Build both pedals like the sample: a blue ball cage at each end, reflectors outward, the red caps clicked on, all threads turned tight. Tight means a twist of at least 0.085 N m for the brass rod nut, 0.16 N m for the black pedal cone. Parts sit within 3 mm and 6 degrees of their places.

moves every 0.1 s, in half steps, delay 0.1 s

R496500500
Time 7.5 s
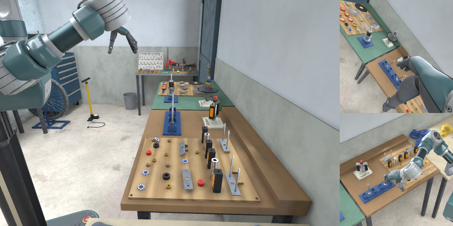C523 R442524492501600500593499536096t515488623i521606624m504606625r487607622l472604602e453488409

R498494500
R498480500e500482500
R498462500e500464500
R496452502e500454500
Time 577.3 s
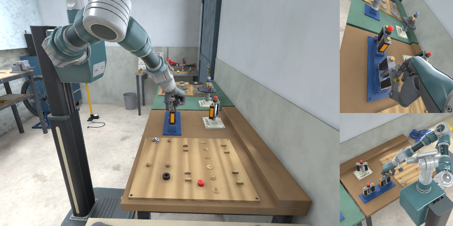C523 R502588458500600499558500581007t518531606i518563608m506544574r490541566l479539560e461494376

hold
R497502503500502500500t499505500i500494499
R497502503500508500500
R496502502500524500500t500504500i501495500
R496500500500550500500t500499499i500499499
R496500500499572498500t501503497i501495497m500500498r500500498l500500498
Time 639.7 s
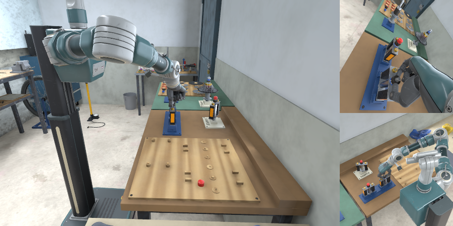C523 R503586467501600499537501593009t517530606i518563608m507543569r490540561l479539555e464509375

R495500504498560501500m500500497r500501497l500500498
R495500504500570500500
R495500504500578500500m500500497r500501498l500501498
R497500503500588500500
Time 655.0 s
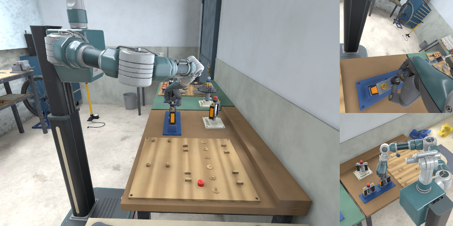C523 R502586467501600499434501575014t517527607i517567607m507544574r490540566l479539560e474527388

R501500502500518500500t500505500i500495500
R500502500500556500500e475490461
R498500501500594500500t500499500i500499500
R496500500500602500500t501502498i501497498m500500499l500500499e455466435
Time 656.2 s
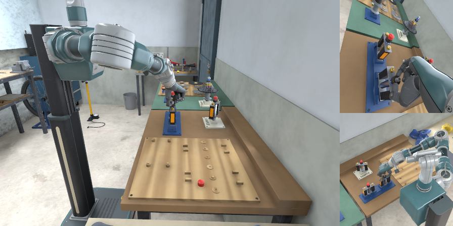C523 R503586466500600499562501578009t517530606i518563608m507544568r490540560l479540554e463513373

R497500503500588500500t501509496i501491496m500500497l500501498e525534526
R497500503500604500500t502510496m500500497r500501498l500501498
R497500503499618498500m500501498r500501499
R498500505497624499500i502490495m500501498r500501499l500501499e563534599
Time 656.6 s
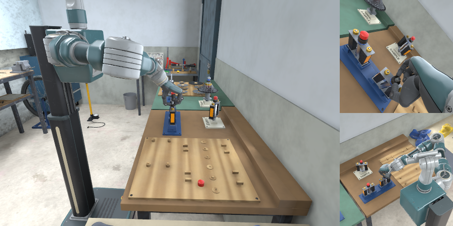C523 R502586466500600500598500522009t517530606i518563608m507544564r490541557l478541552e468520378

R498500505498624501500
R496500506498622501500e552500608
R498500505498604501500r500502499e542464595
R498498505496562500500
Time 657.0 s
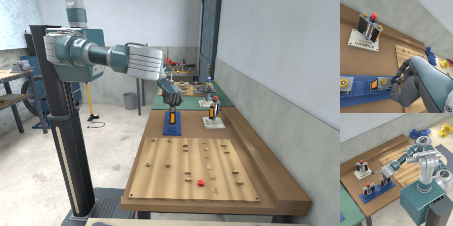C523 R502586466501600500581499441009t517530606i518563608m507545562r490542556l478542551e479525398

R497498503
hold
R497498503499500503500
R499498503499494503500t501506498i501494497e500484500
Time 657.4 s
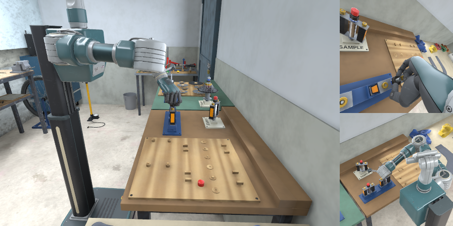C523 R502586467502600499569498428009t517530606i518563608m507545562r490543556l478542551e482521406

R499498503499480503500t500501500i500499500e497466495
R499498503498456501500t500499500i500501500e492458477
R501500502499422503500t500498500i500502500
R500500500499394503500t500497500i500502500
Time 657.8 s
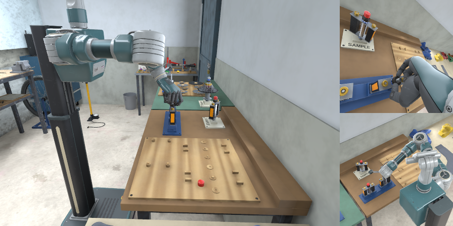C523 R502586467501600499583498445011t517529607i518565608m507545562r490543556l478542551e482516404

R499500498498382501500t500497500i500502500
R497498499500380500500t499497500i500502500e441476401
R498500501500382500500
R499498503500388500500t500500499m500499504r500499502l500499501e450466439
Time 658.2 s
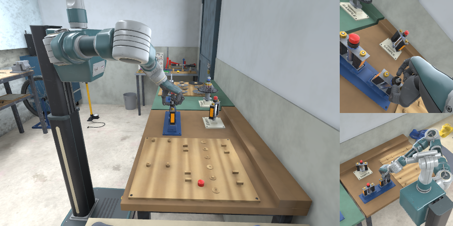C523 R503586467500600498597500524016t516526607i518567608m507545562r490543556l478542551e473510386

R499500503500408500500t501501500m500499506r500498506l501498505
R500498504503426501500t501501500m500500506r500499504l500499503
R500500504503434501500i500500499m500500506r500497504l501499505e493444510
R501498502502440499500m500500505r500498504l501499504e501442522
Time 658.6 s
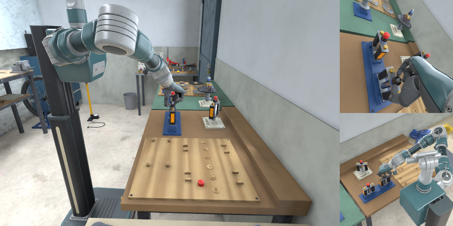C523 R502586467500600499564501577015t517526607i518567608m507544569r490541560l478540555e465503378

R502496504500448500500m500499504e502480510
R502498504500452500500l500500502e500534487
R499500503500452500500r500500502e496570471
R496500502500452500500l500500501e497584475
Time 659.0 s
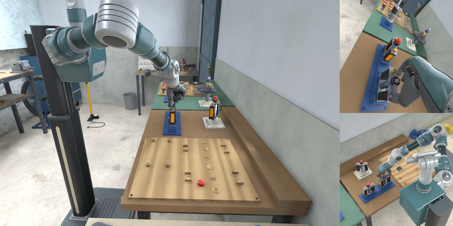C523 R503586467501600499532501595014t518526607i518567607m507543573r490539564l479539559e466499379

R495500504500442500500r500501501e503602488
R497498503500424500500m500500501
R496502502500406500500e522596529
R498500505500394500500
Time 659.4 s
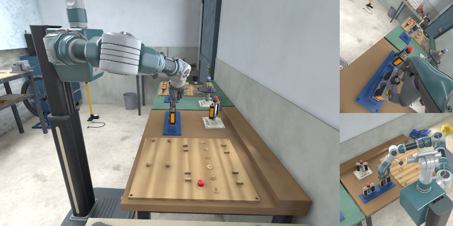C523 R503586467501600499486501599014t517526607i518567607m507543574r490540566l479539559e466517377

R497502503500396500500
R498498505500432500500e532506549
hold
hold
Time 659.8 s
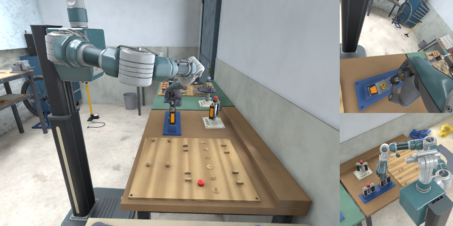C523 R503586468500600500434500575014t517526607i518567607m507543574r490540566l479539559e474527388

hold
hold
R499500503t500501500
R499498503500506500500t500505500i500495501
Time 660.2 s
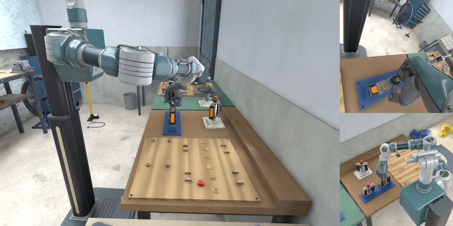C523 R503586467500600499434501575014t517526607i518567607m507543574r490540566l479539559e474526388

R498498501500518500500
R498500501499556498500t500504500i500495500
R497500499499594498500t500500499i500498499e457484436
R497498499500602500500t501504498i501495497m500500498r500500499l500500498e455466437
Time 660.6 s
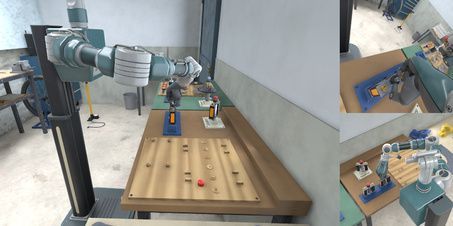C523 R503586467501600499456502590009t517529607i518564609m507543574r490540566l479539559e472526384

R496498502502590499500t502508496i502491495m500500497r500500497
R497500503499582498500t502509496i502490494m500500497l501500497
R497500503500572500500t502510496i502489495m500500497r500500497
R497500503502560499500m500500497r500500497l501501498e505382520
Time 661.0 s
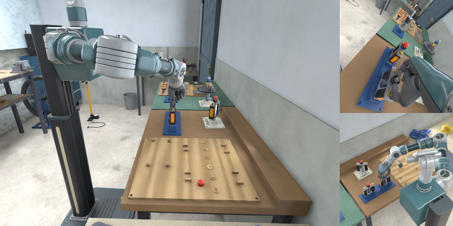C523 R503586467501600498518502598009t517530606i518563608m507543571r491540563l479539557e464519374

R495500503502554499500m500500497l500500498e510376531
R495500503500554500500m500500497r500500497l500500498
R495500503500558500500t502509496i502490495m500500497l500500498
R495500503500568500500t502510496m500500497r499501497l500501498
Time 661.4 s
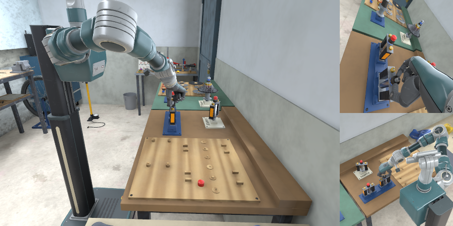C523 R503586466500600499554501584009t517529607i518563608m507543567r491540560l479540554e465501377

R495500504499576498500i502489495m500500497l500501498
R495500504499586498500m500501498e523544522
R495500504499602498500m500501498r500501499l500501499
R496500506499616498500e556530573
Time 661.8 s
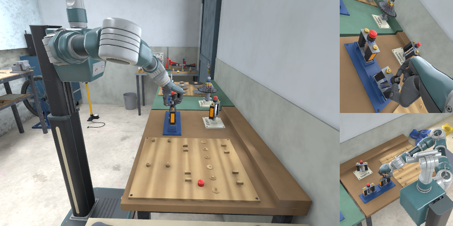C523 R503586466500600499591500541009t517530607i518563608m507544564r490541557l479541552e467510378

R496500506499622498500
R496500506497622499500m500501499r500501499l500500499
R496500506498622501500e549524605
R496500506497606499500
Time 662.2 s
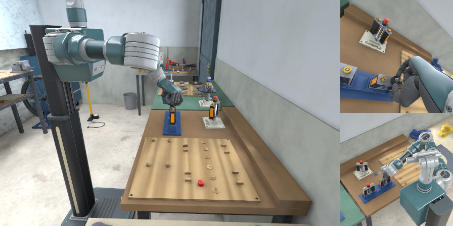C523 R502586466500600500591500458010t516530607i518563608m507545562r490542556l478542551e478517395

R498498505497560499500
R498498505498520501500
hold
Re503464516
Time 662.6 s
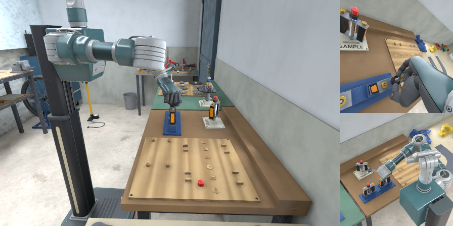C523 R502586466501600499569499428010t516530607i518563609m507545562r490542556l478541551e482520406

hold
Re504464514
R499500503500500500500e499500498
hold
hold
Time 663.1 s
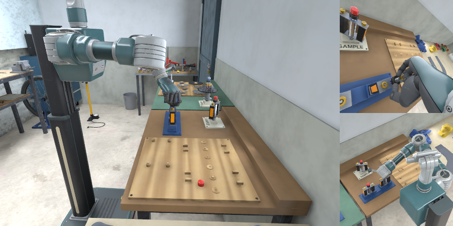C523 R502586466501600499569499428010t516530607i518563609m507545562r490542556l478541551e482519406

hold
R500498504498484501500t502507497i501492496r500501500e500482496
R501498506498464501500t501502499i501498499r500501500e495460485
R503500505498430501500t500499500i500501500r500499500e484450457
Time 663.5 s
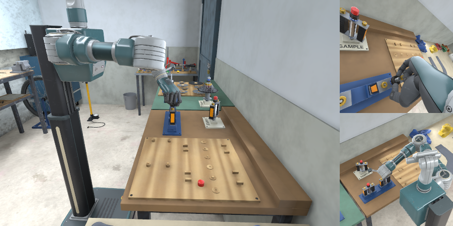C523 R502586466501600499572499430010t517530607i518563609m507545562r490542556l478541551e482518405

R502500504498400501500t500498500r500499500
R500498500498384501500t500497501i500502500
R497500499500380500500t499497501i499503500
R498500501500380500500t499497500e440480402
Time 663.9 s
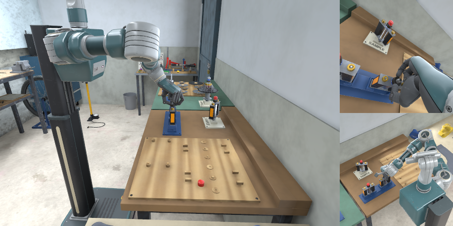C523 R503586467500600498599500486012t517528607i518565609m507545562r490542556l478541551e477510393

R499498503500384500500
R502498504500402500500t500500499i500501499m500499505r500499502l500499501e462460456
R500500504502420499500t501501499m500499506r500499506l501498505
R499500503503432501500m500500506r500499505l501499504
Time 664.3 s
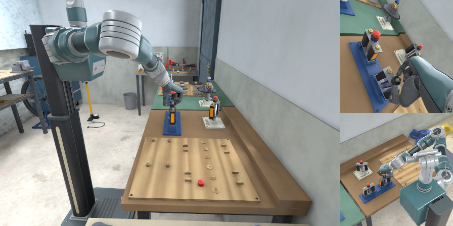C523 R502586467500600498580501561016t516525607i517567609m507545563r490542556l478541551e467505378

R499498503501438502500t501501500m500500506l500500504e499436522
R501496502500448500500m499499505r500500502l500499504
R502498504501456497500m499499504l500499504e500504500
R500500504502458499500r500500502e496558473
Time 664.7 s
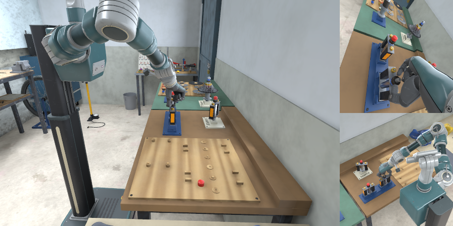C523 R503586467500600498546501589015t517526606i517568608m506544572r490541562l478540557e466494382

R496502502500456500500m500500501r500500502e495584465
R496498502500452500500r500500502l501500501e501590478
R495500504500438500500r500500502
R497500503500420500500
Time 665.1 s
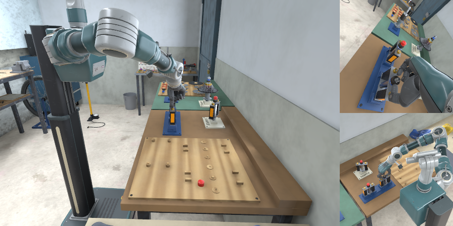C523 R503586467501600499516501599014t517526606i517568608m506543574r490541564l478539559e466507377

R498502505500402500500
R498498505500390500500e541578560
R497498503500404500500
R496500502500448500500
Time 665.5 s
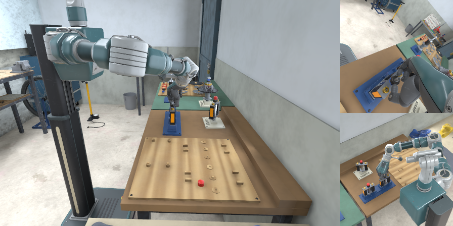C523 R503586467501600499453501588014t517526606i517568608m506543574r490541566l479539560e471522384

R496498502499484498500
hold
R498500501
R501500502498500501500
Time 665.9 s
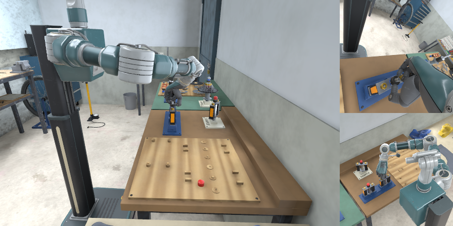C523 R502586467501600500433501575014t517526606i517568608m506543574r490541566l479539560e474525388

R499500503t500502500i500498500
R499500503500506500500t500505500i500495500
R498500501500516500500
R497500499500552500500t500499500i501495500
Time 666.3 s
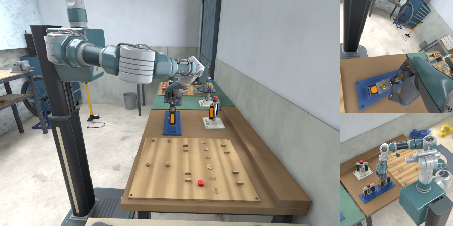C523 R503586467500600499434501575012t517528607i517566608m506543574r490541566l479539560e474525388

R497500499497592499500t500499499i500498499e457484436
R497500499499602498500t501504497i501495497m500500498r500500498l500501498e455466435
R498498501501592497500t501509496i501492495m500500497r500500497l500500497
R502498504502584499500t501509497i502491495m500500497l501500497
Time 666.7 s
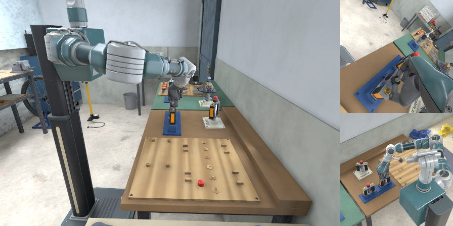C523 R502586467501600498481502598010t517529606i518564608m506543573r490541565l479539559e467521378

R501498502500572500500t501509497i502489495m500500497r500500497l501500497e496386506
R499498503500560500500t501508498i502491496m500500497r499500497
R498498501499554498500t500507498i501492497m500500497l500500498e504404527
R496500502502552499500t500508497i501492496m500500497r500500497l500500498
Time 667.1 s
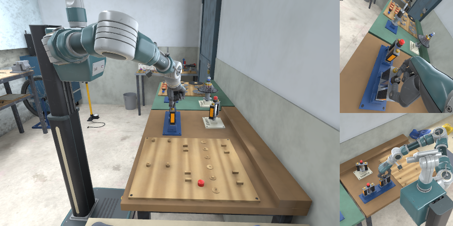C523 R503586467500600498532502595009t518530606i518563608m506543569r490541561l479539555e465504377

R496500502500552500500t500509496i501490495m500500497l500500498
R496500502500562500500t501508497i502491496m500500497r500501497l500501498
R496500502500574500500t501509496i502490495l500501498
R497500503500584500500m500501498e518544509
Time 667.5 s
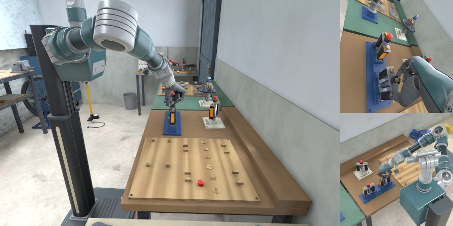C523 R503586466500600499565501576008t517530606i518563608m506543565r490541558l479540553e465502377

R497500503499598498500r500501499l500501499
R497500503497612499500m500501499e552536569
R497500503499622498500r500501499l500501499e559534590
R497500503499624498500e557532599
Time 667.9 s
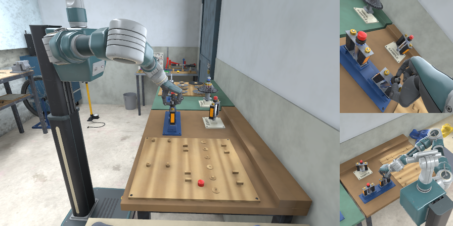C523 R502586466500600499598500518009t517530606i518563608m506545563r490542556l478541551e471511384

R497500503498624501500e549530601
R497500503498616501500e539500599
R497500503498576501500e523484569
hold
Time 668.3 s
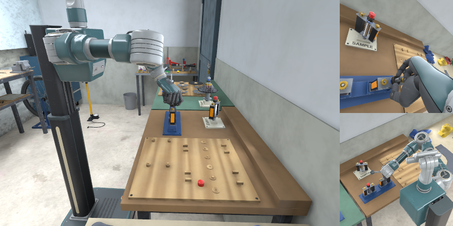C523 R502586466500600500578499438009t516530606i518563608m506545563r490542556l478542551e482514404

R499500503498506501500
hold
R499500503498498501500t503507497i502491496r500501500
R499500503499486503500t501502499i500497499
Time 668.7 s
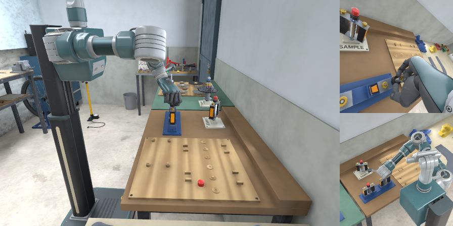C523 R502586466501600499569498428009t515530606i518564609m506545563r490542556l478542551e483513408

R499500503499468503500t500499500i500501500r500499500
R501500502499442503500t500498500r500499500
R500500500498420501500t500497501i500503500e475474437
R497500499500408500500t499497501
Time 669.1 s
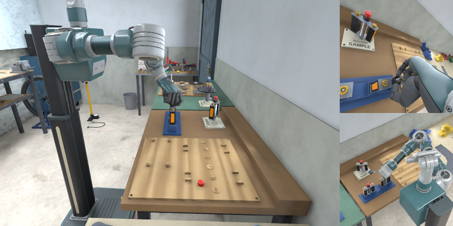C523 R503586467500600499584499446010t515529606i518565609m506545563r490542556l478542551e481511403

R497498499500406500500t499497500i499503500e460476422
R500498500500406500500
R499498503500406500500m500500501r500500501l500500501e453478427
R497500503501406502500t501501500m500499505r500498503l500499503
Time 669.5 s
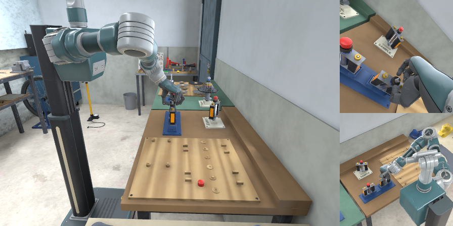C523 R503586466501600498600500508016t515526607i517568609m506545563r490542556l478542551e474506388

R499500503501412502500t502501500i500500499m500498507r500499506l501497504e463470458
R501500502502444499500m500499507l500499504
R501498502502478499500m500500506r500500503l500500502
Rr500500502l500500502
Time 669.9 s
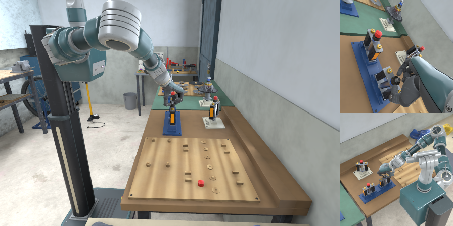C523 R503586466501600499579500561015t516526607i517568608m506543570r491541561l478539555e467501380

Rr500500502
Rl501500502
Rm500500501r500500502
Rl500500502
R496498502r500500502
hold
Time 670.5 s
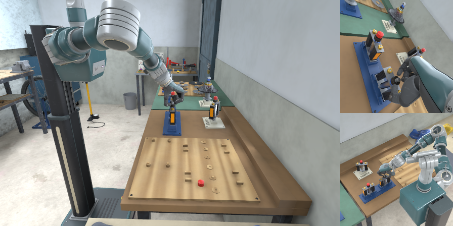C523 R503586467501600499578500562014t517526607i517568608m506543574r491541565l479540558e466501379

Rl501500501
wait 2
Rt501505500i501495500
R499500503
Ri501495500
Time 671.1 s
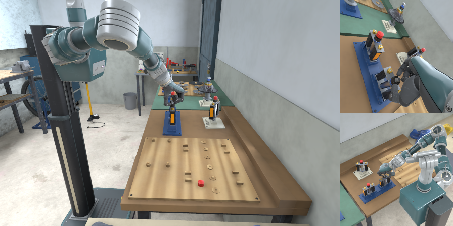C523 R502586466501600499578500562011t517528607i518566608m506543574r491541566l479539560e466501379

Rt500498500i500499500
Rt501505497i501494497m500500499r500500499l500500499
Rt501512494i502488493m500500497r499500497l500500497
R498500501500502500500t502517492i503484491
R498500501500510500500m500500497r500500497l500500497
R497500503500522500500t502518492i503483491m500500497r500500497
